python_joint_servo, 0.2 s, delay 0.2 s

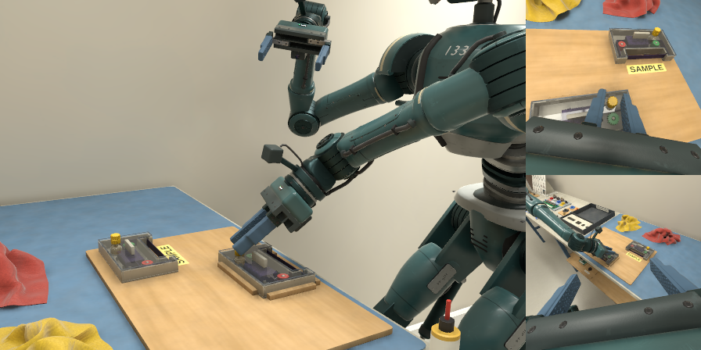R joints 54 37 -11 132 -97 89 2, 399 -106 338, 46 75 -47, 88 -45 15, 110. L joints 97 44 -122 112 -153 53 96, 559 185 53, 75 -5 -66, -7 -100 0, 25. Torso joints 317. Base. Camera 713 972 350, -23 -95 -23, -97 23 1
right.servo_j([0.938, 0.639, -0.199, 2.305, -1.688, 1.553, 0.040])
right.gripper.move(0.110)
left.servo_j([1.696, 0.774, -2.133, 1.954, -2.666, 0.931, 1.675])
left.gripper.move(0.025)
torso.move(0.317)
base.move(0.000, 0.000, 0.000)

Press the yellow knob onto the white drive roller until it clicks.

left.servo_j([1.747, 0.791, -2.122, 1.984, -2.589, 0.945, 1.625])
